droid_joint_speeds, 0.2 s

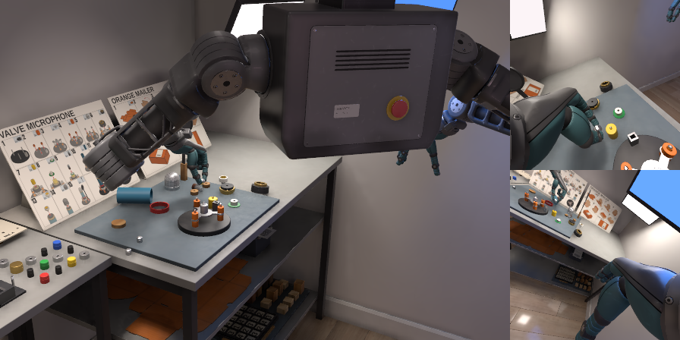R joints -50 46 37 127 74 -56 -30, 330 -418 168, 0 0 -100, 86 50 1, 96, tips 15 -12 123, 21 106 124, 4 106 125, -13 107 122. L joints 25 41 -37 91 72 -59 -18, 521 185 108, -19 -18 -96, -72 69 1, 2, tips 16 -35 124, 15 -60 126, 7 -44 66, -10 -42 59. Torso joints 503. Base. Camera -975 498 738, 89 -28 -37, -29 -96 3

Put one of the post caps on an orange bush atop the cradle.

[0.00, 0.00, 0.00, 0.00, 0.00, 0.00, 0.00, 0.00, 0.000, 0.000, 0.000, 0.000, 0.000, 0.000, 0.000, 0.000, 0.000, 0.000, 0.000, 0.000, -0.06, -0.02, 0.19, -0.31, 0.71, -0.26, -0.28, 1.00, 0.000, 0.000, 0.000, 0.000, 0.000, 0.000, 0.000, 0.000, 0.000, 0.000, 0.000, 0.000, 0.000, 0.000, 0.000, 0.00]
